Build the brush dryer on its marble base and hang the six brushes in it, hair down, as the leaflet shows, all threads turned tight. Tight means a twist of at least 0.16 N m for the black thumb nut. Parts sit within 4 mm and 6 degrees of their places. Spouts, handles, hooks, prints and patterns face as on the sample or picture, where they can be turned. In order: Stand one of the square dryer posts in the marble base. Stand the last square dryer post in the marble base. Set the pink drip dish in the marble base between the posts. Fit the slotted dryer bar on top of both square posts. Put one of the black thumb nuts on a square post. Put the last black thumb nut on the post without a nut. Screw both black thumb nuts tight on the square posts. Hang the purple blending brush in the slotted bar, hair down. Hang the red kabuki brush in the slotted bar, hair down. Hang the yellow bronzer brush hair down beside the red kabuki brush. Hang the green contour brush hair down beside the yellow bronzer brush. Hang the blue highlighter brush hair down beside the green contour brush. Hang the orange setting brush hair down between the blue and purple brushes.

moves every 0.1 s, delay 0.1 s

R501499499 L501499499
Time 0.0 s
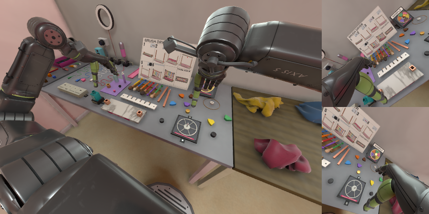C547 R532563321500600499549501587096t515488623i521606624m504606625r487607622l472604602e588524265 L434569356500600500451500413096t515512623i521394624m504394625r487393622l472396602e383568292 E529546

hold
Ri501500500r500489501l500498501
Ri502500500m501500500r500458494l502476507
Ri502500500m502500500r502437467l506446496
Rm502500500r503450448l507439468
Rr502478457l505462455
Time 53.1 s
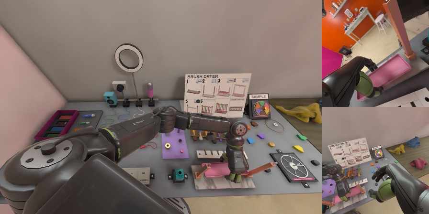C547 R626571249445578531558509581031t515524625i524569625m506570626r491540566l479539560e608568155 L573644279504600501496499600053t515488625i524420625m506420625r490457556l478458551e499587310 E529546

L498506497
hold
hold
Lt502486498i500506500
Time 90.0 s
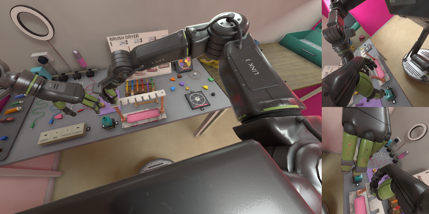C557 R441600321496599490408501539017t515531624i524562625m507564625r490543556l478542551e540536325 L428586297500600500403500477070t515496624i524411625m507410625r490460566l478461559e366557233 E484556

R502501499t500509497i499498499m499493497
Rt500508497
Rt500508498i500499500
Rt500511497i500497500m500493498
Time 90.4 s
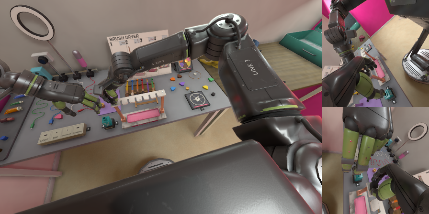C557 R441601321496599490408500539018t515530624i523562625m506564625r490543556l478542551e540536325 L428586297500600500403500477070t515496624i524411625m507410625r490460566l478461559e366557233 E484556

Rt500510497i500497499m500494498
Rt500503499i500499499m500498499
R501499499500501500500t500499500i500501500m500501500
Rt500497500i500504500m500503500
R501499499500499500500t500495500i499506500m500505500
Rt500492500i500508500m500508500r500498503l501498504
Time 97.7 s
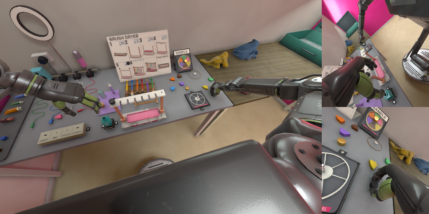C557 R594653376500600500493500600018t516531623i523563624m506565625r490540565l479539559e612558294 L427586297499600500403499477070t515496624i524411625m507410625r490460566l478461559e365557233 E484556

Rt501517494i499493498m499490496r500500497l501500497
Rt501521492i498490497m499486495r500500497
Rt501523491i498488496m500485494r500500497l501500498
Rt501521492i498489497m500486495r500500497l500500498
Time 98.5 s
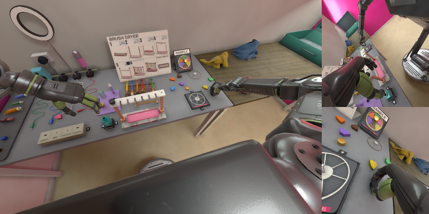C557 R594653376500600500493500600017t516532624i524562625m506564625r490540558l479539553e612558294 L427586297499600500403499477070t515496624i524411625m507410625r490460566l478461559e365557233 E484556

R499484499t500513496m500491497r500501499l500501499
R495477499499500501500i499495498m500492497r500501499l500501499
R489472500497500502500r500501499
R480469501494500504500r500501499l500501499
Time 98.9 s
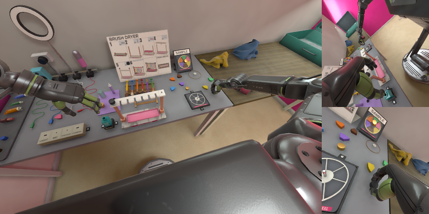C557 R592644376498600498493502600017t516531624i524562624m506564625r490541557l478541551e614555292 L427586297499600500403499477070t515496624i524411625m507410625r490460566l478461559e365557233 E484556

R471470502492501507500t500515495m500491496r499501499
R462471502490502509500
R457472502489502509500
R454474503489502508500t500516495i499494498m500490496r500501500
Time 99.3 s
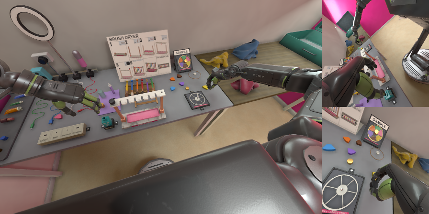C557 R577632377486598484494515599017t516531623i524562624m506564625r490542556l478542551e611552295 L427586297499600500403499477070t515496624i524411625m507410625r490460566l478461559e365557233 E484556

R453478503490503506500t500518494i499492498m500489496
R451482502491504503500e479491524
R450484502493504501500e475489524
R450484499494506499500i498493498
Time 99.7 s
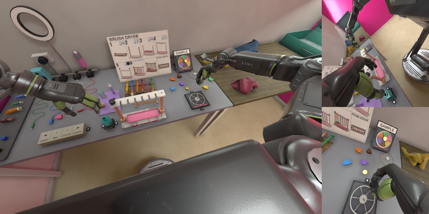C557 R555624378479594472498528596017t515531623i524562625m506564625r490543556l478542551e603549305 L427587297499600500403499477070t515496624i524411625m507410625r490460566l478461559e365557233 E484556

R452483493494508496500t500516495i498494498m499490496
R455476487495510495500
R459472482496511495500t501519493i499492497m500489495
R463469477496513495500t502521493i499491497m500487495
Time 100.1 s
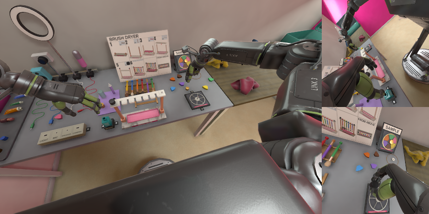C557 R536615373481593468513535593017t514531623i523562624m506564625r490543556l478542551e594543312 L427586297499600500403499477070t515496624i524411625m507410625r490460566l478461559e365557233 E484556

R466469474497514494500e480476509
R467471471499513494500m500488495
R466473468502512494500i498492497
R466477464506511493500t501519493
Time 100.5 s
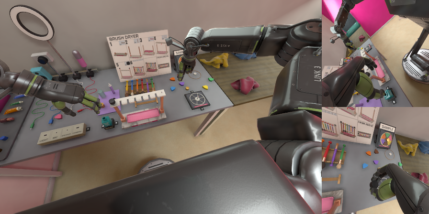C557 R521602361484594470534534588016t515532624i524562624m506564625r490543556l478542551e586533315 L427586297499600500403499477070t515496624i524411625m507410625r490460566l478461559e366557233 E484556

R466481462509510492500
R465484461511509492500t501518494i498493498
R465485461512508492500t502519493m500489495
R468490463512508492500e449481508
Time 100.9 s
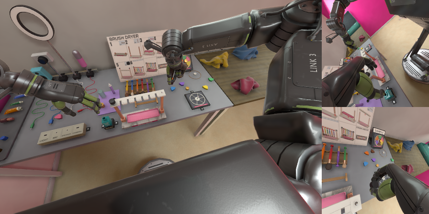C557 R508596348492599486548517586017t515531624i523562624m506564625r490543556l478542551e576526318 L427586297499600500403499477070t515496624i524411625m507410625r490460566l478461559e366557233 E484556

R473496467510507493500i499492497e449485505
R482502478506505496500
R492506490503502498500
R499505497t501517495i499493498m499489496
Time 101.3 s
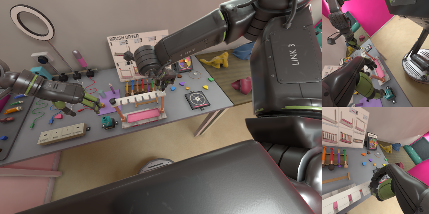C557 R499596337500600499556500583017t515531623i524562624m507564625r490543556l478542551e556520321 L427586297500600500403500477070t515496624i524411625m507410625r490460566l478461559e366557233 E484556

R502502499t500514496i499495499m499491497
hold
hold
Rt500513496
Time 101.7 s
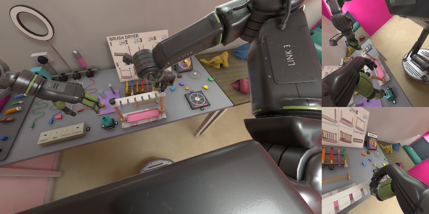C557 R498596336500600499556500583017t515531624i524562625m506565625r490543556l478542551e555521321 L427586297500600500403500477070t515496624i524411625m507410625r490460566l478461559e366557233 E484556

hold
Rt500512496i499495498
Rm500492496
Rt500511497m500492497
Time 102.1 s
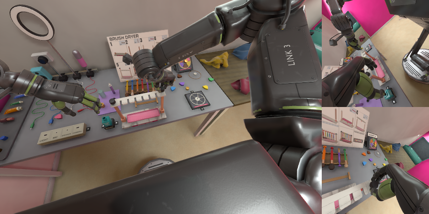C557 R498596336500600499556500583017t515531624i524562625m506564625r490543556l478542551e555521321 L427586297500600500403500477070t515496624i524411625m507410625r490460566l478461559e366557233 E484556

Rt501513497
R502499499t501515495i499495498m500491496
hold
hold
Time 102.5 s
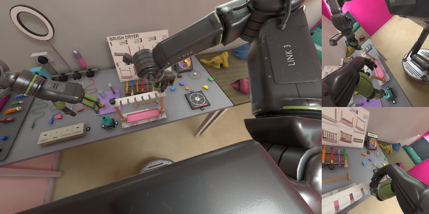C557 R499596336500600499556500583017t515531624i524562624m506564625r490543556l478542551e555521321 L427586297500600500403500477070t515496624i524411625m507410625r490460566l478461559e366557233 E484556

R502500500t501515495i498494498
Rt501516495i498493498m500490496
R502499499t501517494
R502499499500501500500
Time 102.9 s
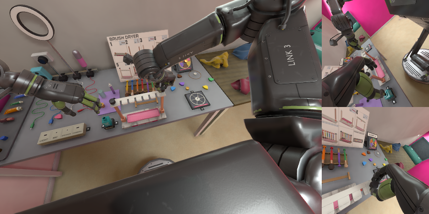C557 R499597337500600499556500583017t515531623i523562624m506564625r490543556l478542551e555521321 L427586297500600500403500477070t515496624i524411625m507410625r490460566l478461559e366557233 E484556

R502501500
R502503500
R502504500
R502504500
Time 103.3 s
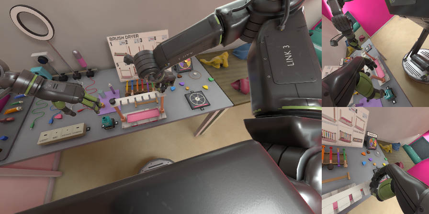C557 R499598337501600499556500583017t515531623i523562624m506564625r490543556l478542551e555522321 L427586297500600500403500477070t515496624i524411625m507410625r490460566l478461559e366557233 E484556

R501505500
R501506499
R501505499
Rt501520493i499491497m500488495
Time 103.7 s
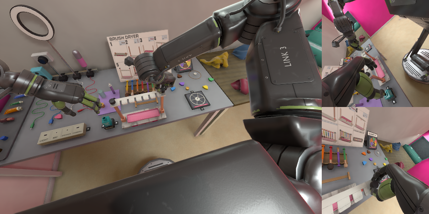C557 R499599337501600500556500583017t515532623i523562624m506564625r490543556l478542551e555522321 L427586297500600500403500477070t515496624i524411625m507410625r490460566l478461559e366557233 E484556

R502505499t502523491i499489496m500486494
Rt502526490i498487496m500485494
Ri498488496
hold
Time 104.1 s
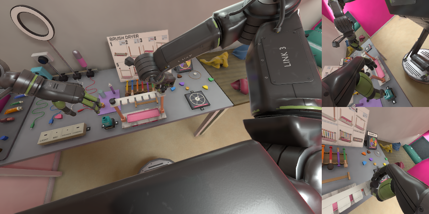C557 R499600337500600500556500583016t515532623i524561624m506564624r490543556l478542551e555523322 L427586297500600500403500477070t515496624i524411625m507410625r490460566l478461559e366557234 E484556

R501503499t502525490
R501500499
R501498499t502523491i498489496m500486494
R502496499
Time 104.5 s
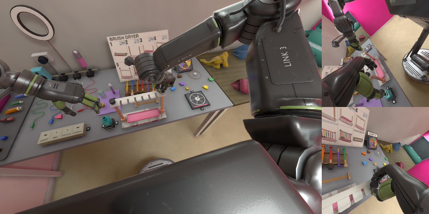C557 R499599337501600499556500583016t515532623i524561624m506564625r490543556l478542551e555522321 L427586297500600500403500477070t515496624i524411625m507410625r490460566l478461559e366557233 E484556

Rt501519493i498492497m500488495
R501497498t501513496i498495498m499491496
Rm499491497
hold
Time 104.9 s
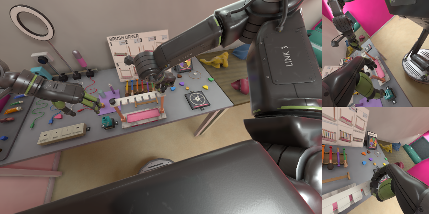C557 R499598337501600499556500583017t515531623i523562624m506564625r490543556l478542551e555522321 L427586297500600500403500477070t515496624i524411625m507410625r490460566l478461559e366557233 E484556

Rt501515495
hold
Rt501517495i499493498m500490496
hold
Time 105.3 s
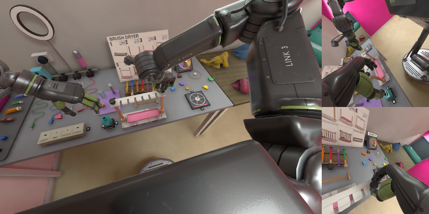C557 R499598337501600499556500583017t515531623i523562624m506564625r490543556l478542551e555522321 L427586297500600500403500477070t515496624i524411625m507410625r490460566l478461559e366557233 E484556

Rt501518494m500489495
R502500500
R501502500500500501500t501516495
R501504499
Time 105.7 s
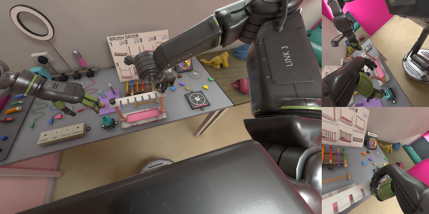C557 R499599337500600499556501583017t515531623i524562624m506564625r490543556l478542551e555522321 L427586297500600500403500477070t515496624i524411625m507410625r490460566l478461559e366557233 E484556

R501505499
R501504499m500490496
hold
hold
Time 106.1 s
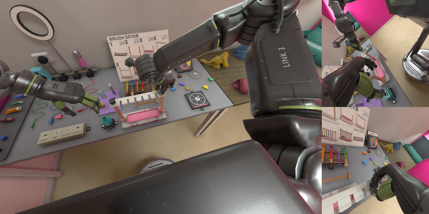C557 R499601337500600499556501583017t515531624i523562624m506564625r490543556l478542551e555523322 L427586297500600500403500477070t515496624i524411625m507410625r490460566l478461559e366557233 E484556

hold
L509495511499496499500t500487500i500512500m500512500
L517490523497491498500
L523487531495486497500t500488500i500512500m500512500
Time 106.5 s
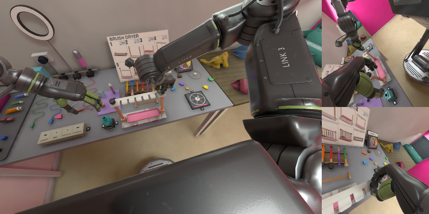C557 R499601337500600499556501583017t515531624i523562624m506564625r490543556l478542551e555523322 L431584302501600498404501471052t515486624i524420625m507420625r490460566l478461559e367557239 E484556

L525487533494483497500t500499500i500501500m500501500
Rt501515495i499494498m500491496 L523487529495482498500t500495500i499503500m500503500r500500499l501500499
L519488523496482500500t500498500i500504500m500504500r500500501l501500501
L514491517497482501500t500497500r500500501
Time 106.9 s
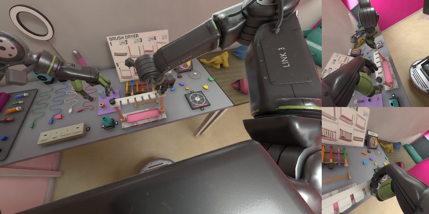C557 R499601337500600499556501583017t515531624i524562624m506564624r490543556l478542551e555523321 L440579314505599490415499447041t515481624i523425625m507425625r490460566l479461559e372555252 E484556

L510494511498482501500t500498500i500501500m500502500l500500501
L505496505499482501500t500492499i500503499m500503499r500499498l500500498
L503498501499482502500t500498500i500502500m500502500r500500499l500501500e499491499
L501499500500481502500t500494499i500504499m500504499r500500498l500500499
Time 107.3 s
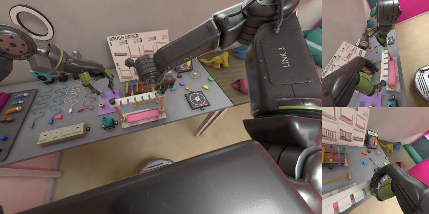C557 R499600337500600499556501583017t515531624i524562624m506564624r490543556l478542551e555523321 L442578317506599489432496426032t515476624i524429625m507429625r490460565l479461559e373552254 E484556

L501499499500481503500t500503501i500499501m500499501r500500501l500500501
L501499499499482503500m500498500
R501499500 L502499500499482502500
L502499500499482502500
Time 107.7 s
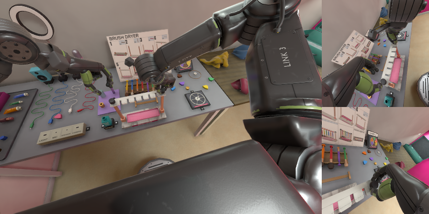C557 R499600337500600499556501583017t515531624i524562624m506564624r490543556l478542551e555523321 L442577318505599490452494412035t515478625i524428626m507428625r490460566l479461560e372549253 E484556

L501499500500482502500
L501502500500482503500
L500506500501481503500
L500510500502481503500
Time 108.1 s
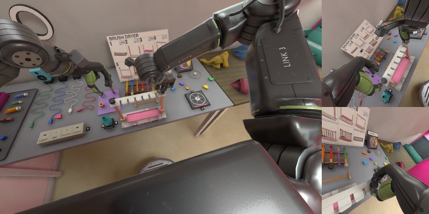C557 R499600337500600499556501583017t515531624i524562624m506564624r490543556l478542551e555523321 L442578318504600491478492403036t515479625i524428626m507427625r490460566l479461560e374547255 E484556

L500514501503482503500
L499521502504483503500
L498526502504484503500
L499523500503489503500
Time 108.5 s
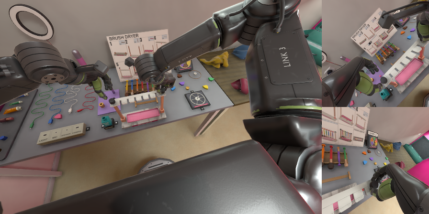C557 R499600337500600499556501583017t515531624i524562624m506564624r490543556l478542551e555523321 L441588320501600498508498400036t515479625i524428626m507427625r490460566l479461560e375550259 E484556

L501515499502495502500
L501507499
hold
hold
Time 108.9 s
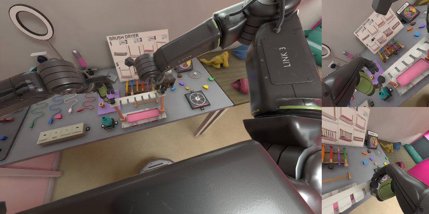C557 R499600337500600499556501583017t515531624i524562624m506564624r490543556l478542551e555523321 L441592320500600500512500401036t515479625i524428626m507427625r490460566l479461560e376552260 E484556

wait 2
L500504499
L499509499e499502498
L499512499500499500500
L500512499
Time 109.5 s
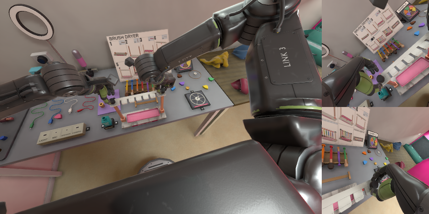C557 R499600337500600499556501583017t515531624i524562624m506564624r490543556l478542551e555523321 L440595320500600500513500401036t515479625i524428626m507427625r490460566l479461560e376553259 E484556

L501510499
L501507499
hold
hold
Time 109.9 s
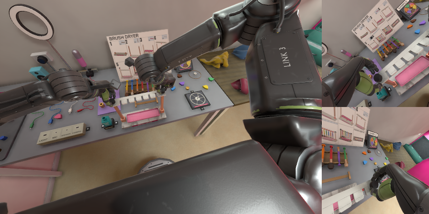C557 R499600337500600499556501583017t515531624i524562624m506564624r490543556l478542551e555523321 L440599320500600499513499401036t515479625i524428626m507427625r490460566l479461560e376555259 E484556

hold
R501498499500501500500 L501498500500501500500t500493499i500507499m500504500
hold
R501499499500501500500 L500498499500502500500t500494500i500506500m500504501
R501499499500502500500 Lt500497500i500504500m500504500
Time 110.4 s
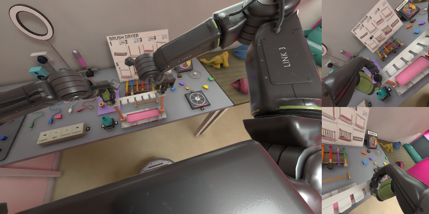C557 R499600337500600499557501582017t515531624i524562624m506564624r490543556l478542551e554523321 L440599320500600499512499401025t515472624i524434625m507431625r490460566l479461560e375555258 E484556

R501499499500502500500 L501499499501502500500t500497500m500505500
R500498499500504500500 L501499499501504500500t500494499i499503499m500503499
R500498499500514500500 L501499499500514500500t501484495i499507498m499506497r500500497l500500497
R501499499500526500500 L501498499500526500500t501484495i499508498m499506497l501500497
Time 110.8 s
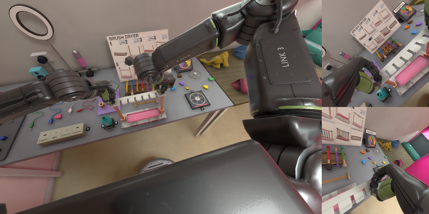C557 R499600337500600499562501578017t515531624i524562624m506564624r490543556l478542551e554523321 L440599320500600500506500400021t515471624i524436625m506435625r490460566l479461560e375555258 E484556

R501499499500531500500e480502502 L499498499500531500500t502483494i499510497m500508497r500500497
R500499499500532500500e478495499 L499498500501532500500t501483495i498511497m500509497r500500497l501499498
R501499500501532500500 L500498500501532500500t501482494i498512496r500500497l500500498
R502499499500532500500t502519493i498492497m500490496e485503500 L501499499500533500500t502481494m500509497r500500497l500500498
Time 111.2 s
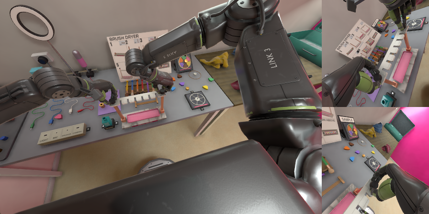C557 R499601337500600500593500537017t515531624i524562624m506564624r490543556l478542551e544524322 L441600320500600500456500410018t515469624i524437625m506436624r490460561l479460556e371555249 E484556

R502499499500532500500 L502498499500533500500r500500497l500500498
R502499500500532500500 L502498499501532500500t502483494i498510497m500507497l500499498
R501499499500532500500t501517495i498493498m500491497 L502499499501532500500t501485495i498509497r500499497l500499498
R501499499500532500500 L502499499500533500500t501487496i499508498m500506498l500499498
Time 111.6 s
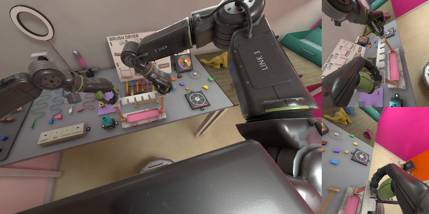C557 R499601337500600499599500489017t515531623i523562624m506564624r490543556l478542551e541527322 L441600320500600500419500441018t515469624i524437625m506436624r490460558l479460553e371556250 E484556

R502499499500532500500 L502499499500533500500i499507498m500505498
R502499499500532501500t501516495 L502499499500533500500t501487496r499499499l500499499
R502499499500532501500 L502499499500533500500t501488497l500499499e512502521
R502499499500532500500 L502499499501533500500t501489497r500499499
